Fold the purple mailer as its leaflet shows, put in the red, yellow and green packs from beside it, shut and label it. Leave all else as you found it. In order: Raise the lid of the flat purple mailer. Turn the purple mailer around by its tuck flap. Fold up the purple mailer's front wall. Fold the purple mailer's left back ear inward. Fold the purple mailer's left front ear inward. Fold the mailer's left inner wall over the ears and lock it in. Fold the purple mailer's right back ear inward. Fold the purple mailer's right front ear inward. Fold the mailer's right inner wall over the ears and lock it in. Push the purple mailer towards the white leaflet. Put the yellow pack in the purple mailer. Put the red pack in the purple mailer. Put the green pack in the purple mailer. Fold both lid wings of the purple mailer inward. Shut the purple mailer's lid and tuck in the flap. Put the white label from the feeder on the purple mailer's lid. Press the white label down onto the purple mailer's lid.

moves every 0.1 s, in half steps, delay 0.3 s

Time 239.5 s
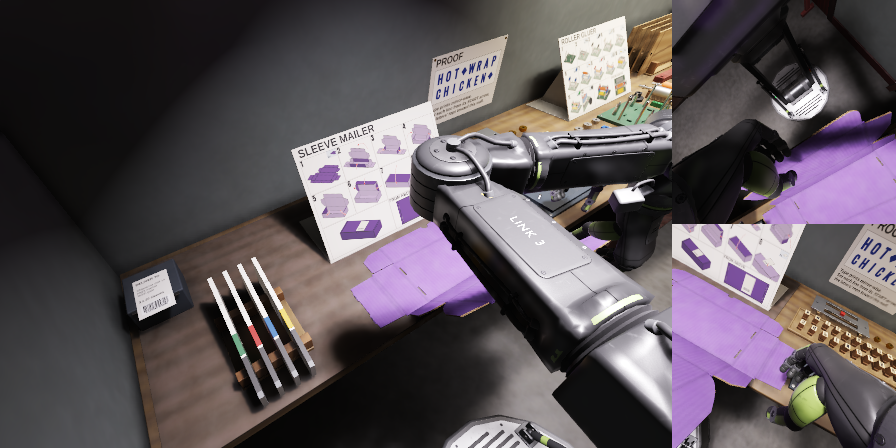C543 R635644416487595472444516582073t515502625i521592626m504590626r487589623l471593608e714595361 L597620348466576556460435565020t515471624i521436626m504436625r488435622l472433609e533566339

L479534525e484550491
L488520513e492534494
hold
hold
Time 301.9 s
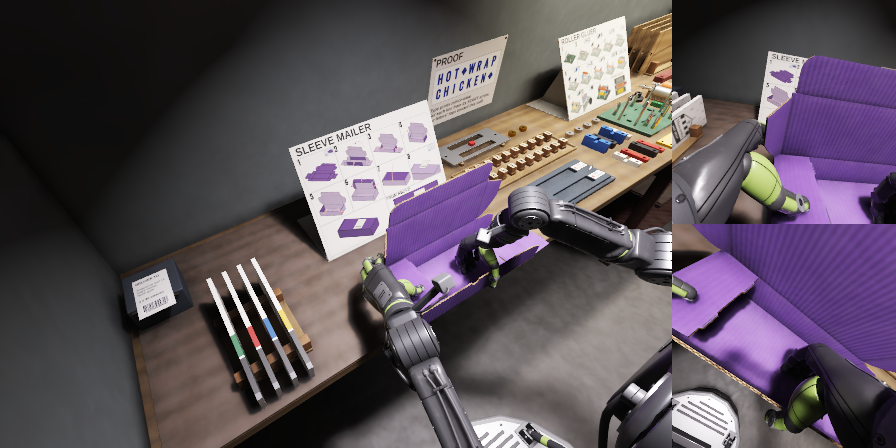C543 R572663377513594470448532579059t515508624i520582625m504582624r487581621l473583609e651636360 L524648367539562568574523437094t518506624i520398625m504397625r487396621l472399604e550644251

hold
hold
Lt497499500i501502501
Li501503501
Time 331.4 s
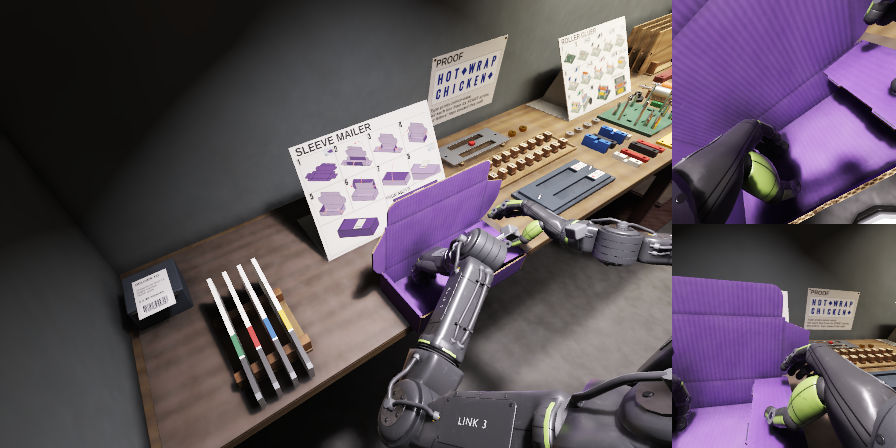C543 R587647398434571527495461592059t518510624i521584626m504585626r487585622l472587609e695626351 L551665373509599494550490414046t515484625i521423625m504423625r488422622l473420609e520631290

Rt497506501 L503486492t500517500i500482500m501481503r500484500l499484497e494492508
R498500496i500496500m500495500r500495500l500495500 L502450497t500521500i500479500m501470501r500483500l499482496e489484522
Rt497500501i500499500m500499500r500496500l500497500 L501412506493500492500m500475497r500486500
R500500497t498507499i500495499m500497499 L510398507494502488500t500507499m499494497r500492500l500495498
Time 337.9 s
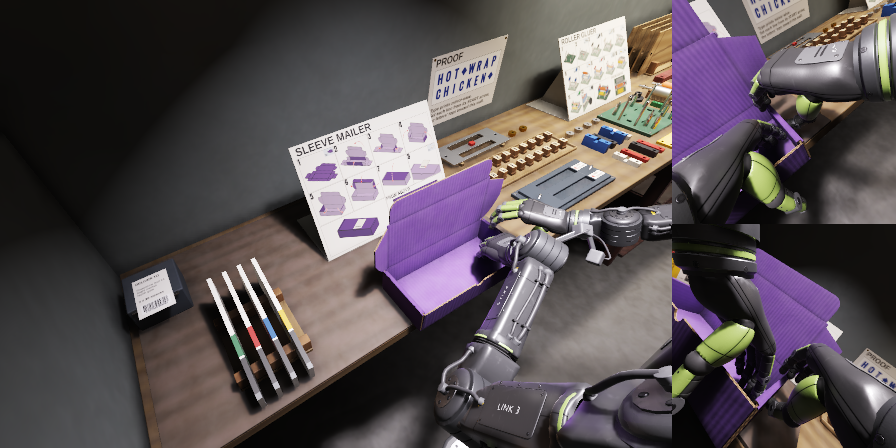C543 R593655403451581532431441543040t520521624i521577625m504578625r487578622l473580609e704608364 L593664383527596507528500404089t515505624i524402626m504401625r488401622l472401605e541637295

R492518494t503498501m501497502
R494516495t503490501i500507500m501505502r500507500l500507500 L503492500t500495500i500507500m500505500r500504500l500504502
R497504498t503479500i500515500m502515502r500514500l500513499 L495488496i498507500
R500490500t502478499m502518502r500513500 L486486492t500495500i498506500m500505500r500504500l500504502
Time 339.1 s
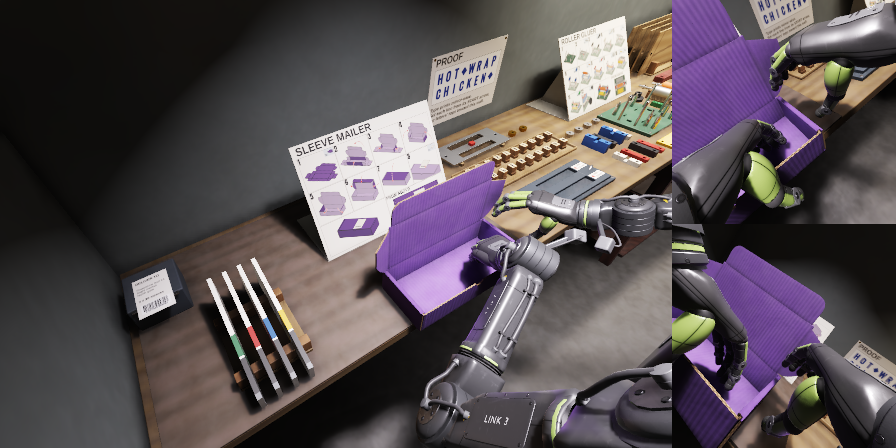C543 R597647402455585528437447557077t515500624i521592625m504593625r487592622l473591608e708597367 L582660376525596513530505405074t515497625i521409626m504408625r488407622l472407608e531637285

R447498436482510491500 L413488443516488512500e444480417
R449500438483508493500e435564514 L416488446514488511500
R458500446485506494500e440554511 L430490453511490508500
R467498461489504494500e450542503 L446492465510494507500
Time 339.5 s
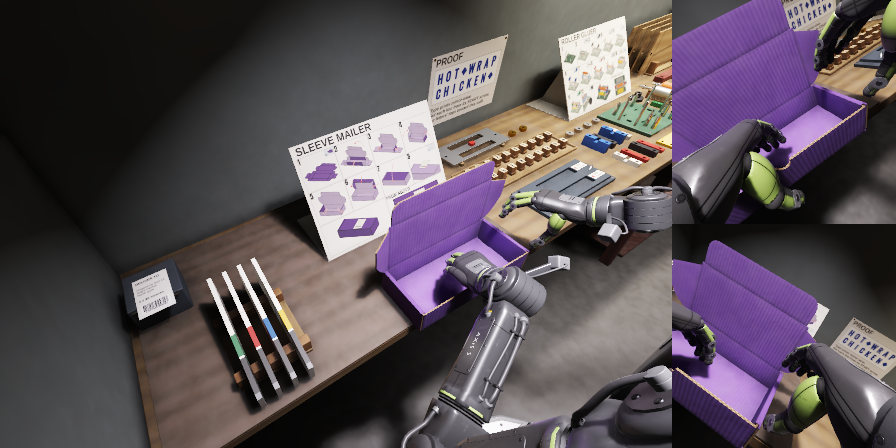C543 R594643392462591518444462573075t515502624i521592625m504592625r487592622l473591608e701605370 L562658365515595526537519409075t515498624i521408625m504408625r488407622l472407607e519635267

R482500477e471524499 L471496481
L492498494502498501500
hold
hold
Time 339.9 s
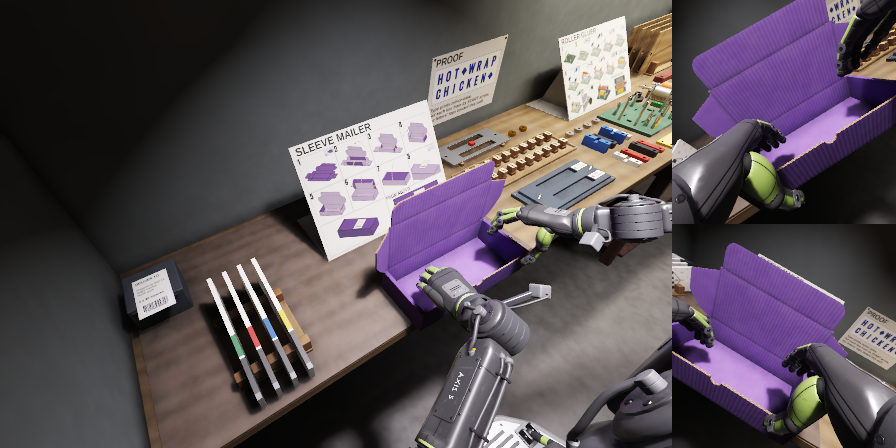C543 R586644382466594511445471578075t515502624i521592625m504592625r487592622l473591608e692613371 L549656357508594534541528413075t515498624i521408625m504408625r488407622l472407607e513631256

hold
R500502500 L500500500
R499528502 L493514510
R496558505 L485526521
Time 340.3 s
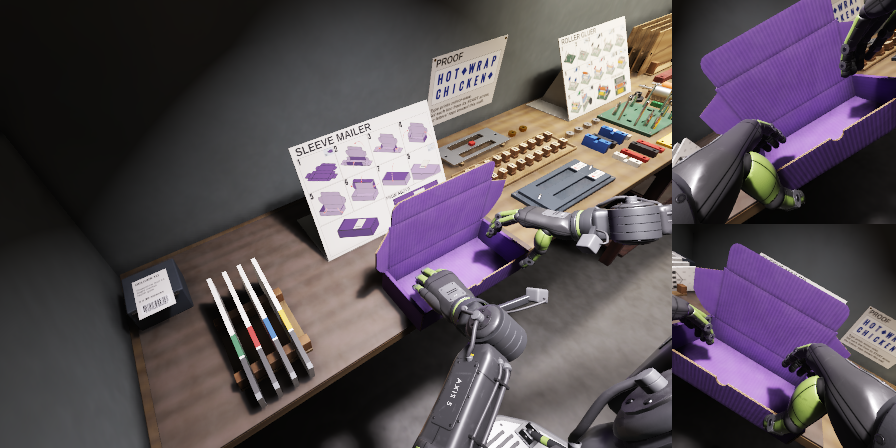C543 R585644381467594510445472579075t515502624i521592625m504592625r487592622l473591608e691614371 L548656357507594535542529414075t515498624i521408625m504408625r488407622l472407607e513630254

R490574510 L479520532
R486572519 L476508539500498500500
R478546533 L473502540
R471516546500498500500e475500521 L473500540
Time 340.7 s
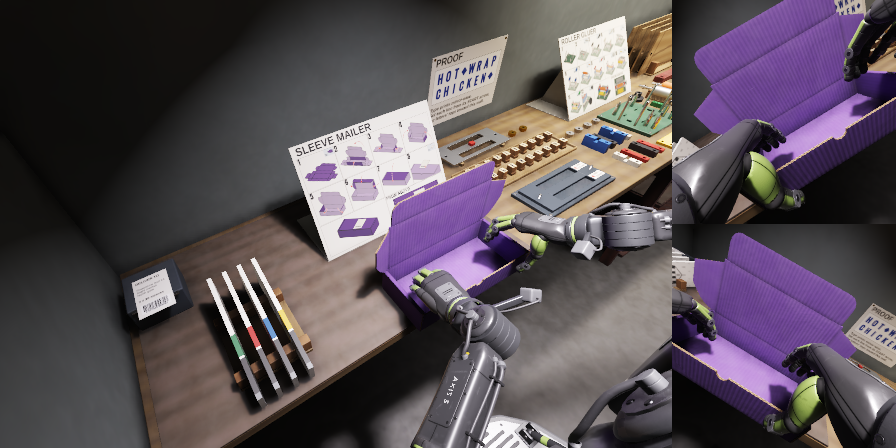C543 R585653382467594510445472579075t515502624i521592625m504592625r487592622l473591608e691617368 L546660360507594534542528414075t515498624i521408625m504408625r488407622l472407607e513630257

R469502552e470494530 L476500539502498501500
R468500553500498500500 L476500539
R469500552t500501500 L477498538500498500500
R473498547502498501500 L478498533501498498500t500499500
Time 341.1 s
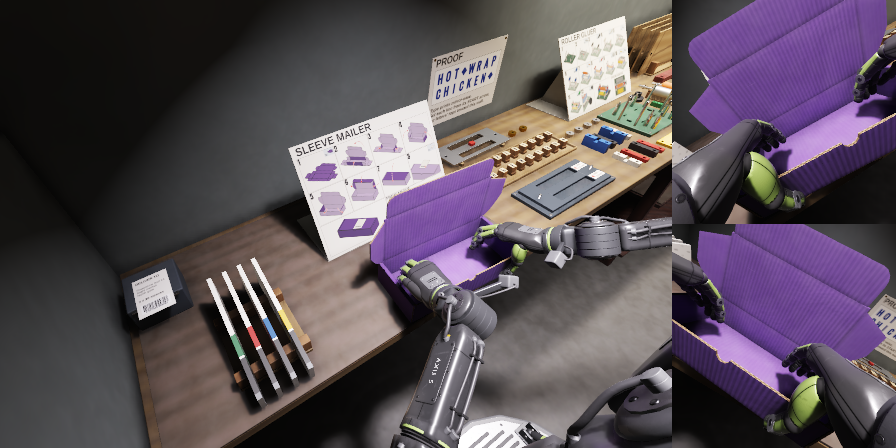C543 R579661391467594510444472578076t515501624i521592625m504592625r487592622l473591608e686618370 L540661369507594534543528414076t515499624i521408625m504408625r488407622l472407607e512630263

R484498525 L487498518
R494496508t500502500 L496498505
hold
Rt500501500
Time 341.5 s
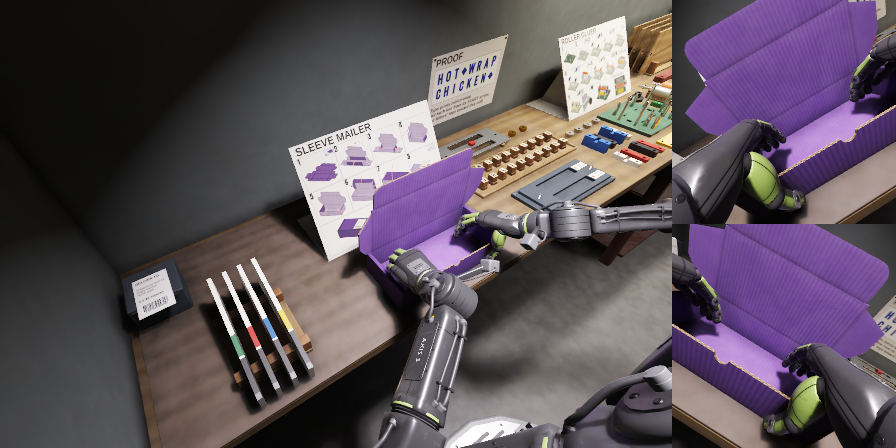C543 R573661401466594509443472577076t515501624i521592625m504592625r487592622l473591608e680618374 L535661377507594535544528415076t515499624i521408625m504408625r488407622l472407607e512630269

hold
hold
hold
L501498498
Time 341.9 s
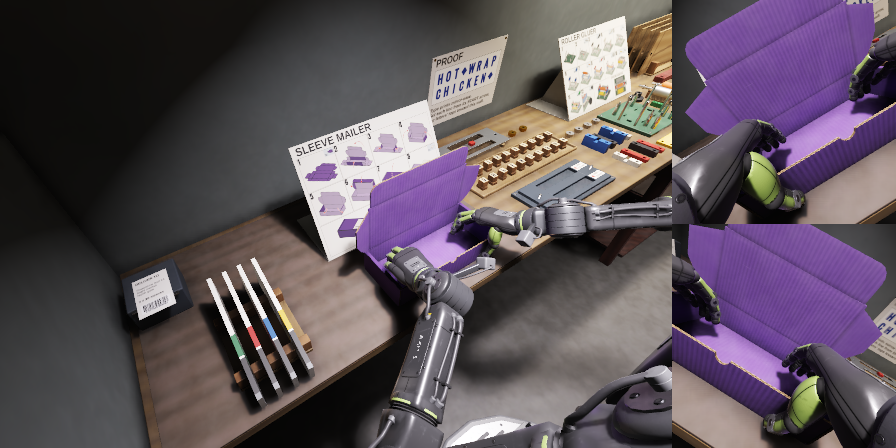C543 R573661402466594510443471577075t515502624i521592625m504592625r487592622l473591608e680618374 L535661377507593535544529415075t515498624i521408625m504408625r488407622l472407607e512630269

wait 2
R507492488t500507500i500493500m500494500r500495500l499494501 L511474486t500494500i500506500m500506500r500505500l500509502e491494498
R514482478t500513500i500487500m500488500r500489500l499488501 L517446473t500488500i500512500m500512500r500511500l500517502e485490497
R513466479t500512500i500487500m500488500r500489500 L513412475t500488500i500512500m500512500r500511500l500515501e480482507
R508452486t500511500i500488500m500488500r500489500l500494498 L500392483499504502500t500489500i500512500m500512500r500511500l500511500
R503440492t500510500i500488500m500488500r500488500l500493499 L463408483490524503500t500490500i500512500m500512500r500512500l500511500
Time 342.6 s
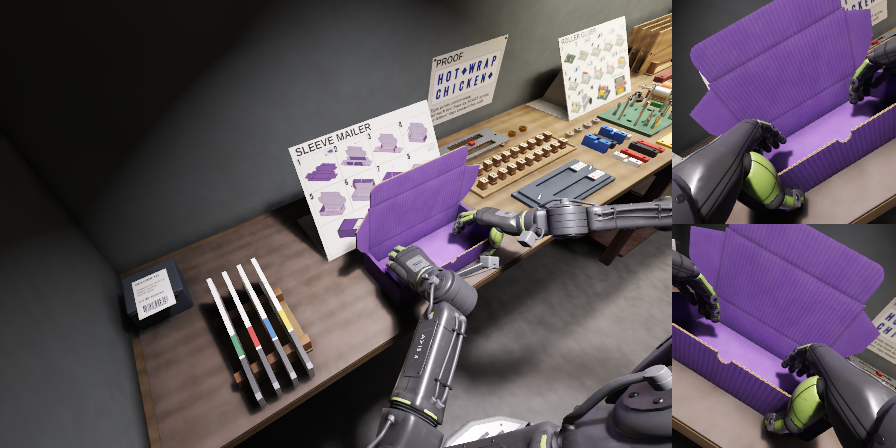C543 R574660400466594510443472577067t515506624i521588625m504589625r487589622l473586610e681618374 L537658376507593535544529415069t515495624i521412625m504411625r488411622l472412609e511630268

R502434494t500509500i500488500m500488500r500488500l500489500 L425440477483546503500t500491500i500512500m500512500r500512500l500507500
R505432496t500509500i500495500m500495500r500494499l500495500e503470522 L406460473482554504500t500491500i500511500m500511500r500512500l500505500
R512438497497502500500t500503500i500496500m500495500r500495499l500495500e509468522 L401468472485554504500t500490500i500505500m500505500r500506500l500503500
R531456505494504501500t500503500l500498500 L400476474486554505500t500499500m500501500r500504500
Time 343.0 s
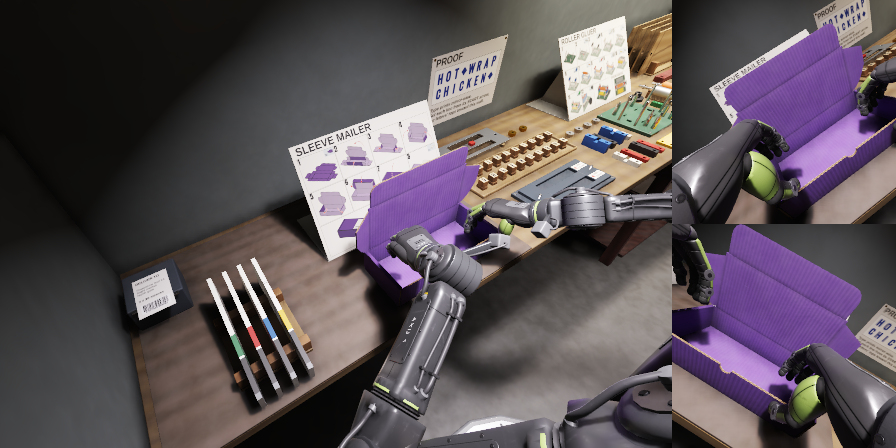C543 R575648398466594510443471577033t515522624i521569625m504570625r487571622l472573609e683614376 L530638370510596527528524407035t515479624i521430625m504430625r488428622l472431609e497616267

R550476517492504501500i500499500m500499500 L400482474490556510500t500491498i500506499m500503499
R561488522490504503500t501512498i500494499m500497499 L399488472497556515500t500495499i500503500m500502500
R562492523490506503500t500505499i500497499m500498499 L397496471501556518500t501486496i500507498m500504499
R564492525490506503500t500499500i500501500m500499500 L395504470506556522500t500498500i500501500m500501500
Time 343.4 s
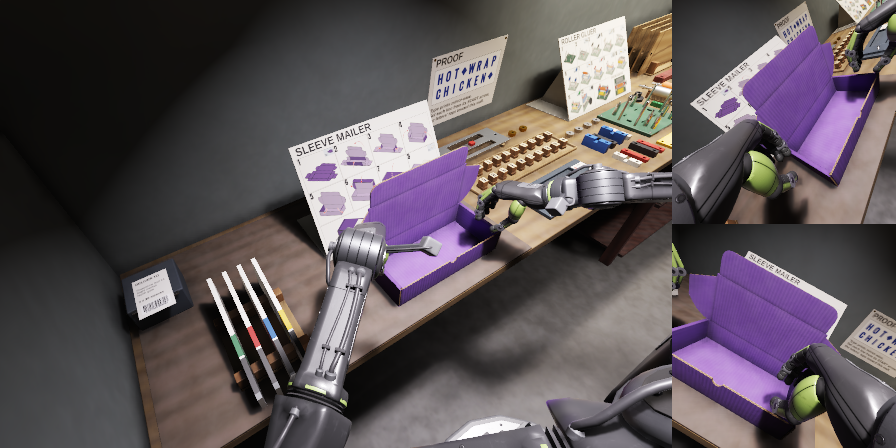C543 R581639399466594507445474580024t515526624i521565625m504566625r487567621l473568609e689606379 L509634364512599512487514402021t515472624i521436625m504435625r488435622l472434609e485596260

R564492525490506503500t499495501m500501501 L391512469513556527500t499504502i500497501m500499501
R562494523489506502500 L389518468516556529500
R556492522490506503500 L391520467516556529500m500499500
R549494518493504502500 L400518471514552528500i500499500e498496533
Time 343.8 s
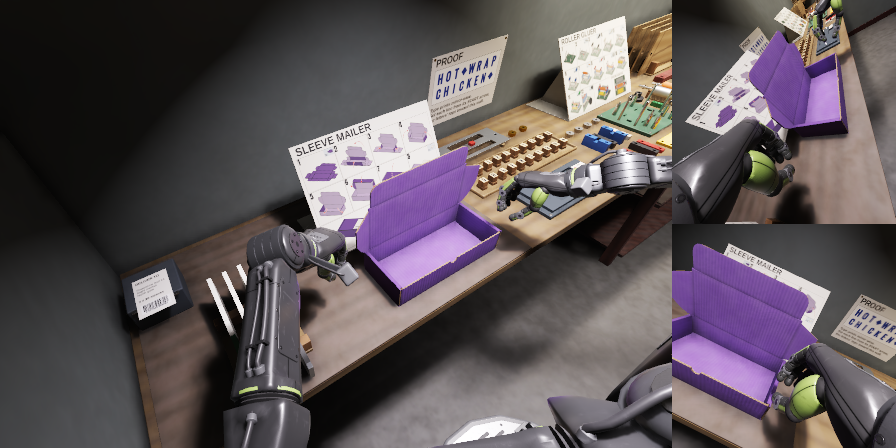C543 R595637404464593502449479583020t515529624i521564625m504565625r487566621l473568609e702595376 L485635358501599514447512416012t515465623i521440625m504438625r488436622l472434609e484593260

R539496514494504501500 L416516476514544525500
R526496509 L443510483510530517500
R512498504 L474504491
hold
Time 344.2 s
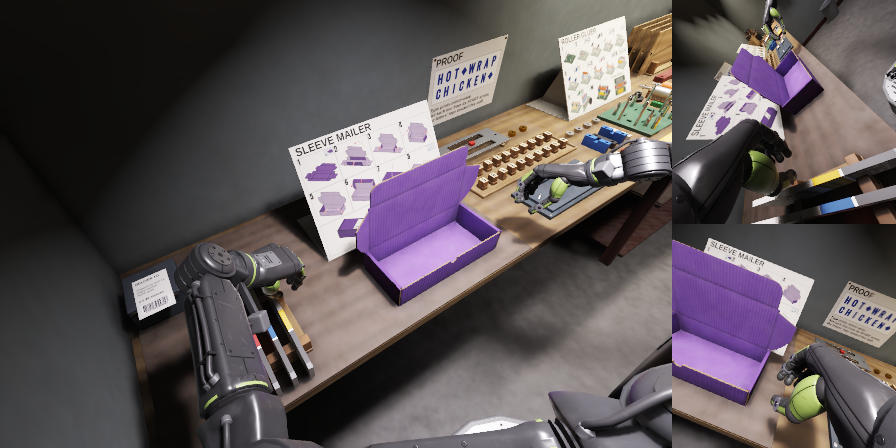C543 R605636409462593498453483586022t515528624i521565625m504565626r487566621l473568609e710584372 L463639353490596527418507443018t515470625i521437626m504437625r488436622l472434609e484593265

L501498498500500503500
hold
hold
hold
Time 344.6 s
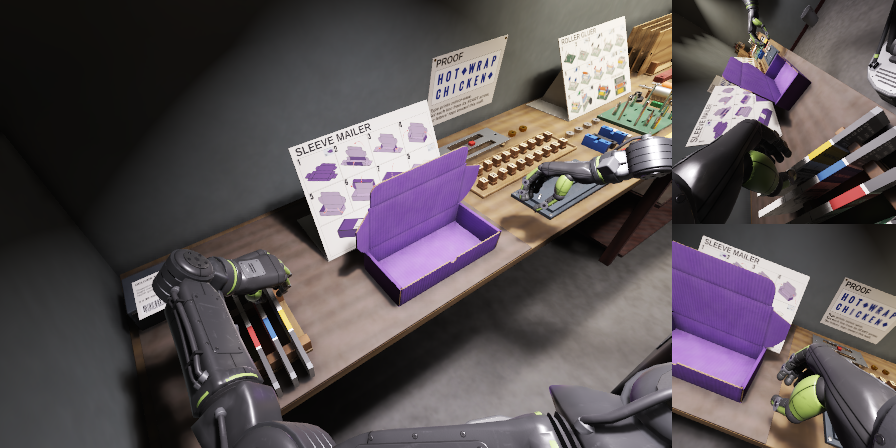C543 R607636409462593497453483587022t515528624i521565625m504565626r487566621l473568609e711583372 L460640352488595529415505448018t515470625i521437626m504437625r488436622l472434609e484593267

L509512502
L514528505
L510536503
L503534500
L501532498
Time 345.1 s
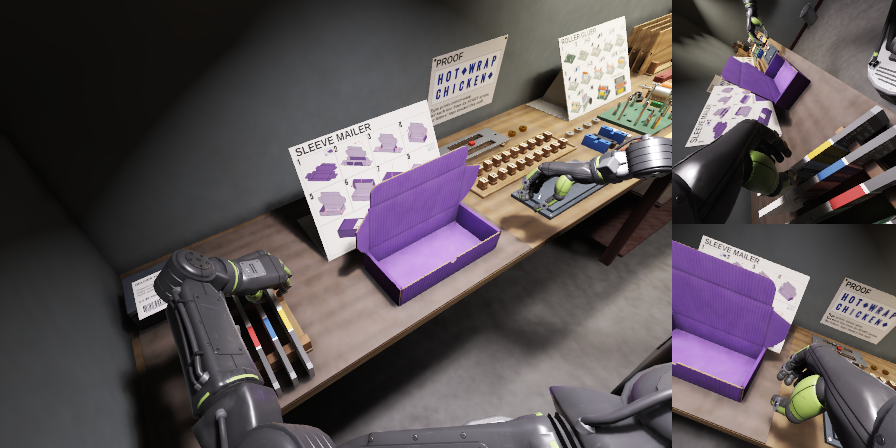C543 R607636409462593497453483587022t515528624i521565625m504565626r487566621l473568609e711583372 L461642352488595529415505448018t515470625i521437626m504437625r488436622l472434609e484594267

L501530498
L501516498
L501504498
hold
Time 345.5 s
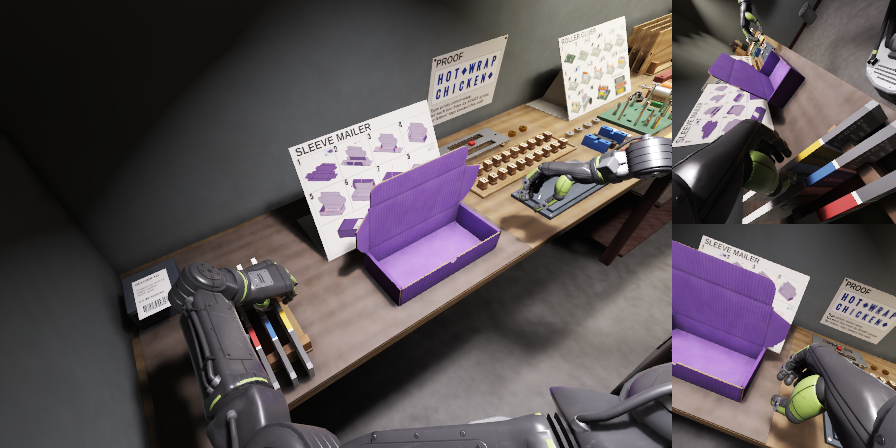C543 R607636409462593497453483587022t515528624i521565625m504565626r487566621l473568609e711583372 L461650353488595529415505448018t515470625i521437626m504437625r488436622l472434609e486597268

hold
Lt500493500i500506500m500504501r500506500l500506500
L501500498
L501502498t500493500i500506500m500505500r500506499l500506500
L501498498t500496499i500506499m500506499r500506499l500506500
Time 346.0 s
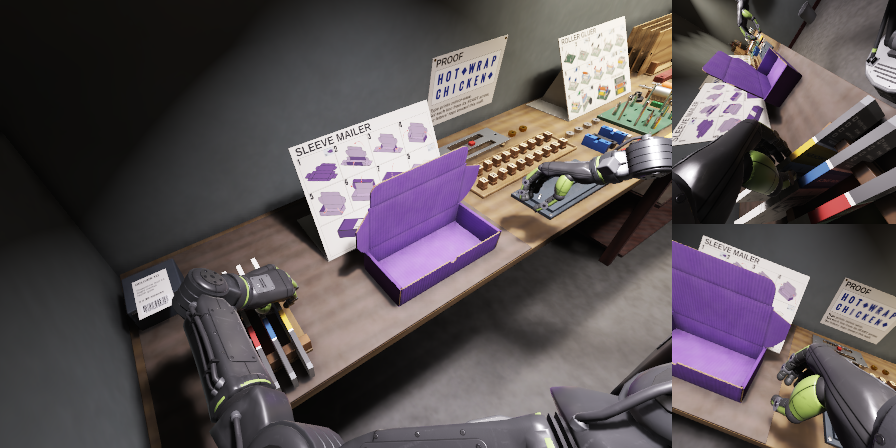C543 R607636409462593497453483587022t515528624i521565625m504565626r487566621l473568609e711583372 L461652353488595529415505448016t515468625i521438626m504438625r488437622l472435610e486598268

L502470497t501499499i500501499m500506499r500501500l500506500
L501438498t501494498i500503499m500501499r500501500l500505500
L501416498t501486496i500505499m500500499r500501500
L503410500t502480493i499508497m500502498r500503499e486464495
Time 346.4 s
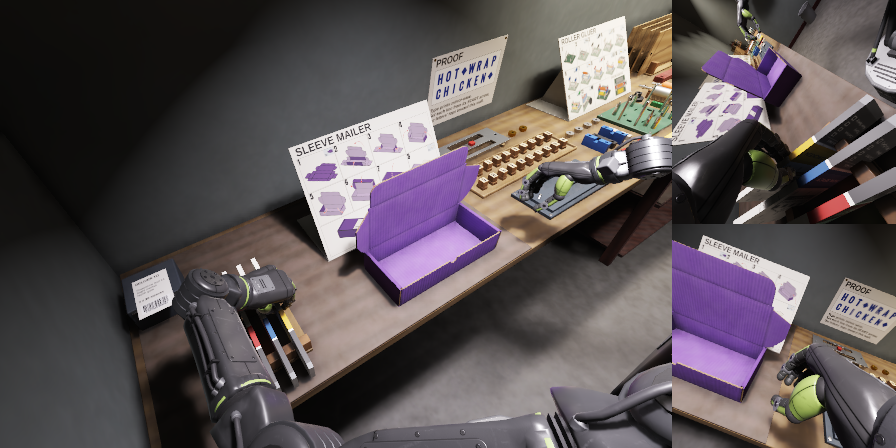C543 R607636409463593497453483587022t515528624i521565625m504565626r487566621l473568609e711583372 L461650353488595529415505448007t515466625i521444626m504443626r487443622l472444610e486597268

L504408498t501480493i499511496m500505498e486462495
L510412500501496498500r500503499e490468490
L537434507506476499500
L569460514511456498500
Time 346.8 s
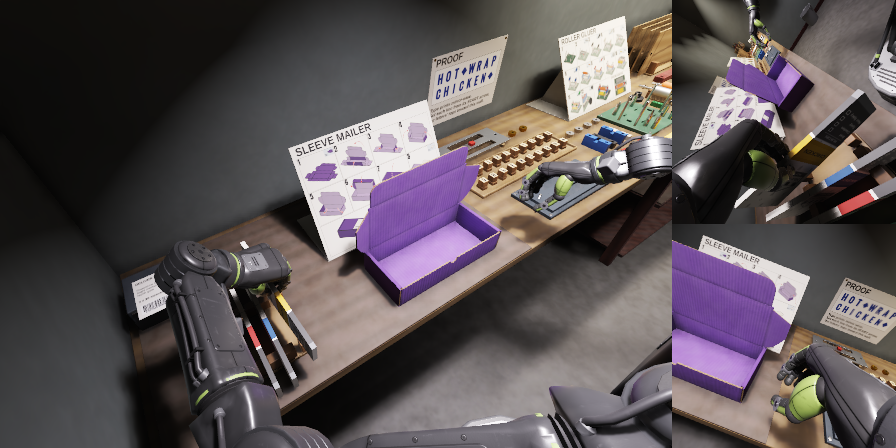C543 R607636409462593497453483587022t515528624i521565625m504565626r487566621l473568609e711583372 L461634353488595529415505448005t515462624i521442626m504442625r487443622l472446610e484592266

R502496497 L587482514517446497500r501503499
L588494515517444497500
L587500520515448496500
L587502524515452496500
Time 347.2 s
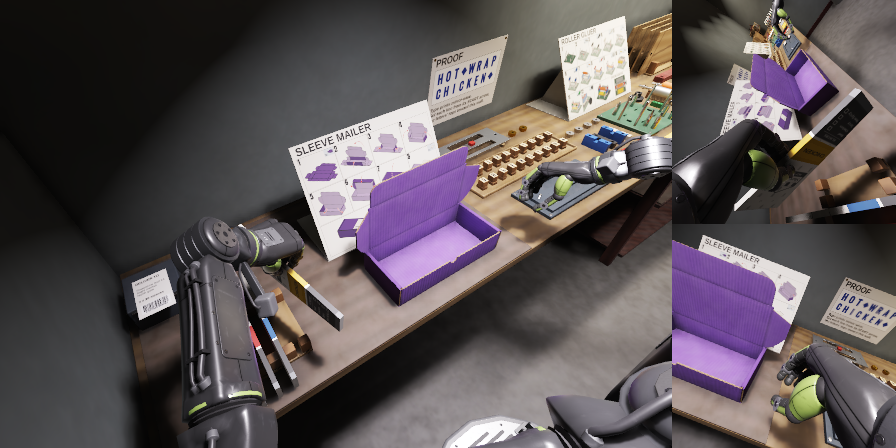C543 R607636409462593497453483587022t515528624i521565625m504565626r487566621l473568609e711583372 L473622355480593531432510427005t515462625i521442626m504443625r487444622l472446610e483587253

L584504524515454496500e508532506
L587506530515456496500
L593506536514456498500
L597508544514456498500
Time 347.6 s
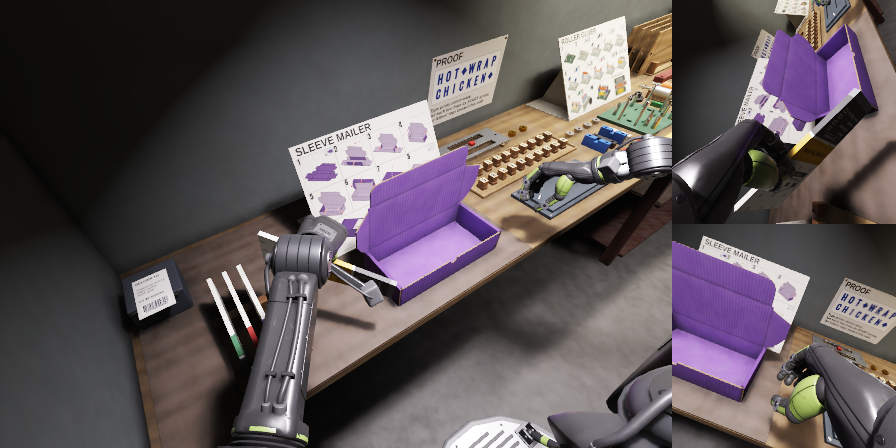C543 R607636409462593497453483587022t515528624i521565625m504565626r487566621l473568609e711583372 L491623360470590531463519409005t515462625i521442626m504443625r488444622l472446610e484589249

L601512555514456498500t499482493i499512495
L607516567511458498500
L612518570511462498500
L612518570510464500500e609564632
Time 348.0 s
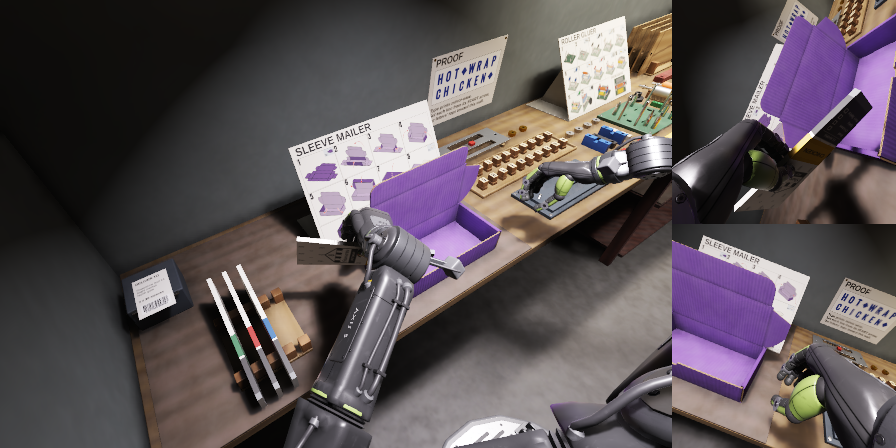C543 R607636409463593497453483587022t515528624i521565625m504565626r487566621l473568609e711583372 L511625369463588530494530405005t515463625i521442626m504443625r488444622l472446610e492609267

L611520569510466500500e616542623
L605516567510468500500e615526607
L588514555510472500500e603512583
L565508540507480500500
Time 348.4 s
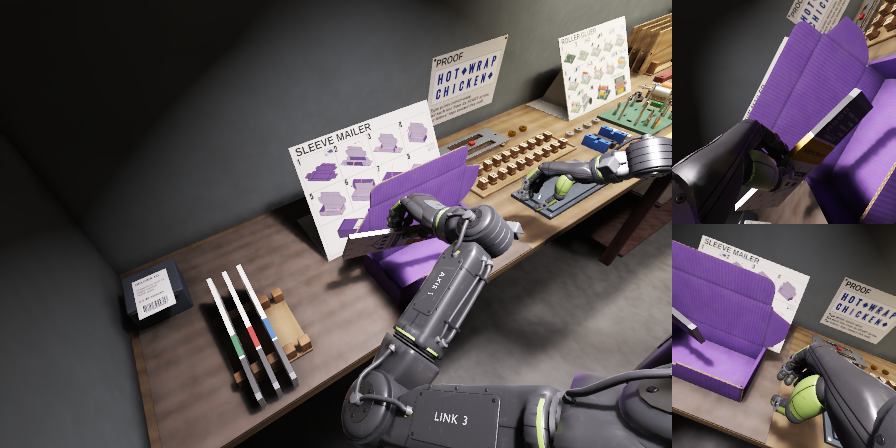C543 R607636409462593497453483587022t515528624i521565625m504565626r487566621l473568609e711583372 L535630385457587525521536409005t515463625i521442626m504443625r488444622l472446610e515624296

L531502518504490501500
hold
L498498496
hold
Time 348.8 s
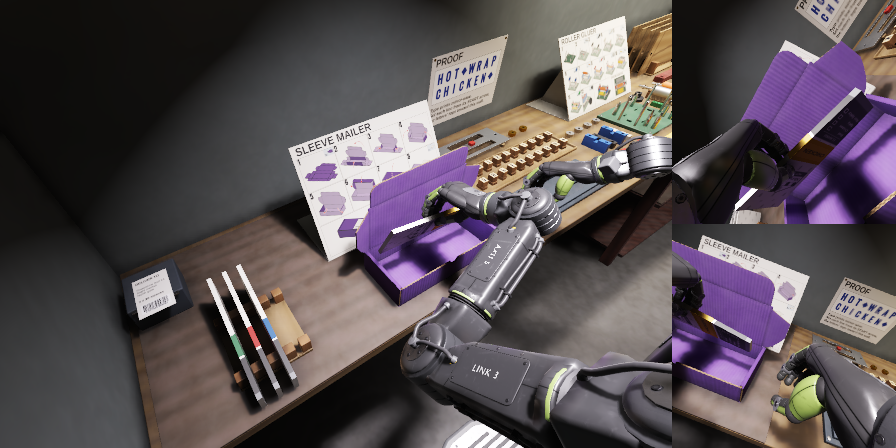C543 R607636409462593497453483587022t515528624i521565625m504565626r487566621l473568609e710583372 L550632394453586522535540415005t515463625i521442626m504443625r488444622l472446610e532626308

L498506499
L496530502506500502500
L492554504512500504500
R500498497 L491566506515500506500
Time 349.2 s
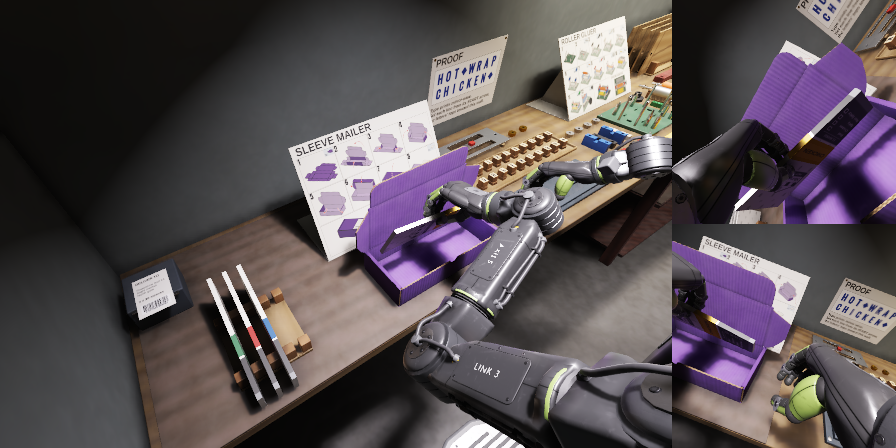C543 R607636409462593497453483587022t515528624i521565625m504565626r487566621l473568609e710583372 L550633394453586522535541416005t515463625i521442626m504443625r488444622l472446610e532626308

L491566506517498507500e501514478
L493560502515498506500t498483494
L497550500514500508500
L500540497512502507500
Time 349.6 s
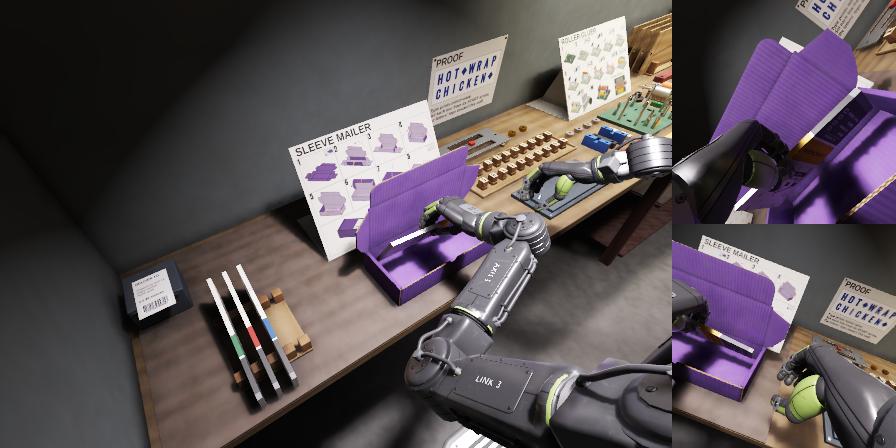C543 R607636409462593497453483587022t515528624i521565625m504565626r487566621l473568609e711583372 L548646396449581530534550420005t515463625i521442626m504443625r488444622l472446610e532630303

L500528497511500506500
L498514496
hold
hold
